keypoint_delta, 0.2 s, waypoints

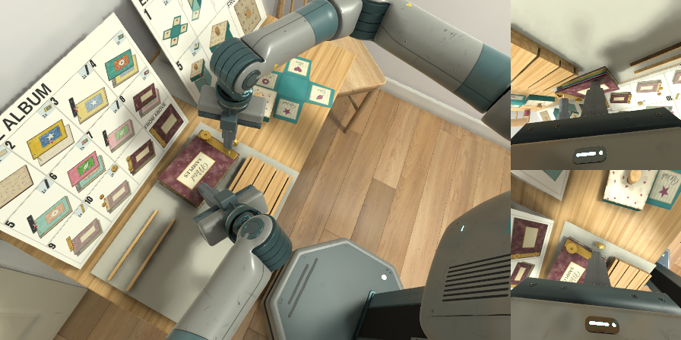R 25 676 387, 1 100 0, 99 -1 -16, 0. L -24 682 262, -41 70 59, -83 0 -57, 0. Base. Camera 732, 12 90 42, 99 -13 0

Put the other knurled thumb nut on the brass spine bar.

R506490511492500491492500489 L500500502497502494504502499 B500499500
